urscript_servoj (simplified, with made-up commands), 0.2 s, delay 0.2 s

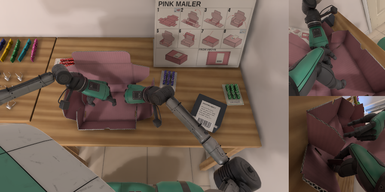R joints 35 42 -42 105 64 -51 -66, 524 -95 26, 51 3 -86, -2 100 2, 0, tips 14 39 124, 22 51 125, 8 50 124, -10 43 56, -22 42 51. L joints 79 40 -85 97 97 -54 -41, 472 29 64, 1 1 -100, -1 100 1, 47, tips 15 -4 123, 15 -89 124, 6 -43 74, -10 -40 66, -21 -39 60. Torso joints 221. Base. Camera 110 -143 781, 49 0 -87, 0 -100 0
right: servoj([0.6181, 0.7316, -0.7264, 1.8287, 1.1230, -0.8924, -1.1450])
right: rq_move(255)
right: set_thumb([0.014, 0.039, 0.124])
right: set_index([0.022, 0.051, 0.125])
right: set_middle([0.008, 0.050, 0.124])
right: set_ring([-0.010, 0.043, 0.056])
right: set_little([-0.022, 0.042, 0.051])
left: servoj([1.3867, 0.7040, -1.4858, 1.6911, 1.6970, -0.9498, -0.7200])
left: rq_move(130)
left: set_thumb([0.015, -0.004, 0.123])
left: set_index([0.015, -0.089, 0.124])
left: set_middle([0.006, -0.043, 0.074])
left: set_ring([-0.010, -0.040, 0.066])
left: set_little([-0.021, -0.039, 0.060])
set_torso([0.221])
set_base([0.000, 0.000, 0.0000])

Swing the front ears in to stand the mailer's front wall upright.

right: servoj([0.6194, 0.7216, -0.7353, 1.8039, 1.1271, -0.8931, -1.1576])
right: set_thumb([0.020, 0.068, 0.110])
right: set_index([0.019, 0.036, 0.117])
right: set_middle([0.006, 0.040, 0.119])
right: set_ring([-0.010, 0.044, 0.056])
right: set_little([-0.021, 0.041, 0.052])
left: servoj([1.3927, 0.8253, -1.4387, 1.8381, 1.7266, -0.9518, -0.7009])
left: rq_move(172)
left: set_thumb([0.016, -0.012, 0.113])
left: set_index([0.015, -0.082, 0.113])
left: set_middle([0.006, -0.043, 0.075])
left: set_ring([-0.010, -0.041, 0.066])
left: set_little([-0.021, -0.039, 0.059])
set_base([0.000, 0.000, -0.0001])
